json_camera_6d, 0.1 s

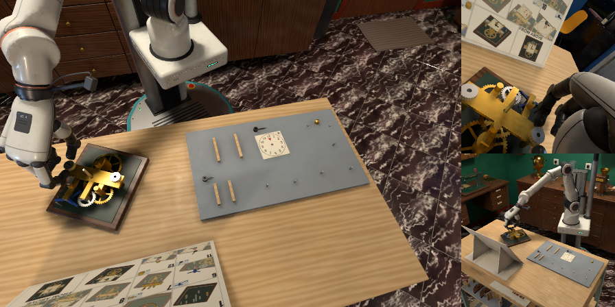R -411 35 642, -4 50 87, -24 84 -49, 14, tips 17 41 154, 31 89 156, 9 64 102, -14 59 91, -31 58 81. Base. Camera 661, 5 -49 -87
{"arm": {"position": [-0.411, 0.035, 0.642], "rotation": [0.970, 0.228, -0.087, -0.241, 0.837, -0.491], "gripper": 0.014, "thumb": [0.017, 0.041, 0.154], "index": [0.031, 0.089, 0.156], "middle": [0.009, 0.064, 0.102], "ring": [-0.014, 0.059, 0.091], "little": [-0.031, 0.058, 0.081]}, "base": [0.000, 0.000, 0.000]}

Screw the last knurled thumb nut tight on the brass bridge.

{"arm": {"position": [-0.411, 0.035, 0.642], "rotation": [0.970, 0.229, -0.086, -0.241, 0.837, -0.491], "gripper": 0.005, "thumb": [0.007, 0.047, 0.154], "index": [0.041, 0.083, 0.156], "middle": [0.009, 0.064, 0.101], "ring": [-0.014, 0.059, 0.091], "little": [-0.030, 0.058, 0.080]}, "base": [0.000, 0.000, 0.000]}
